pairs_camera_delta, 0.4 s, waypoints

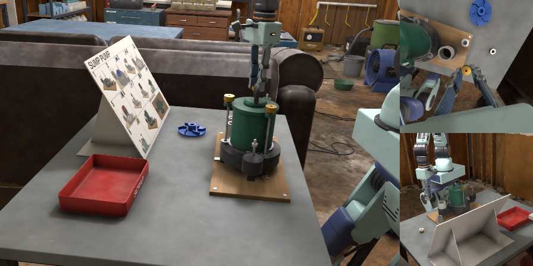R 173 -152 1141, -5 92 40, -46 -38 80, 26. Base. Camera 481, 5 -91 -40

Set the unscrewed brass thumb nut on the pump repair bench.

position x=-7 y=+68 z=+75 rotation rx=-0.7 ry=+23.9 rz=+10.7 grip=-11 | base forward=+0 left=+0 turn_left=+0.0
